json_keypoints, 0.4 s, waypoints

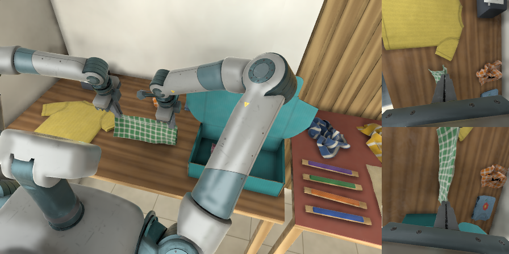R 566 -65 133, 29 0 -96, 96 0 29, 2. L 567 164 134, 29 0 -96, 96 0 29, 2. Base. Camera -126 -287 840, 70 15 -70, 24 -97 3
{"right": {"points": [530.6, -65.3, 248.3, 555.1, -65.5, 130.3, 576.1, -65.4, 136.7]}, "left": {"points": [532.6, 164.0, 249.0, 577.8, 164.3, 137.3, 556.7, 164.3, 130.9]}, "base": [0.0, 0.0, 0.000]}

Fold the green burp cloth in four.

{"right": {"points": [544.5, -65.8, 253.3, 577.7, -66.1, 137.5, 596.4, -66.1, 144.6]}, "left": {"points": [544.0, 163.6, 254.1, 595.9, 163.9, 145.4, 577.2, 163.9, 138.3]}, "base": [0.0, 0.1, 0.001]}
